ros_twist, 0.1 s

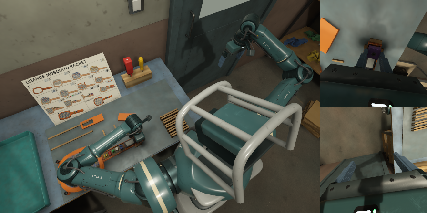R 382 -398 325, 0 0 -100, 0 100 0, 110. L 321 168 66, 0 0 -100, -100 0 0, 33. Base. Camera 28 225 989, 38 -25 -89, -48 -88 3

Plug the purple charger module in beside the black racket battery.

right_twist: {linear: {x: 0.000, y: 0.000, z: 0.000}, angular: {x: 0.00, y: 0.00, z: 0.00}}
right_gripper: {position: 0.110}
left_twist: {linear: {x: 0.001, y: 0.000, z: -0.040}, angular: {x: 0.00, y: 0.00, z: 0.00}}
left_gripper: {position: 0.000}
cmd_vel: {linear: {x: 0.000, y: 0.000}, angular: {z: 0.00}}
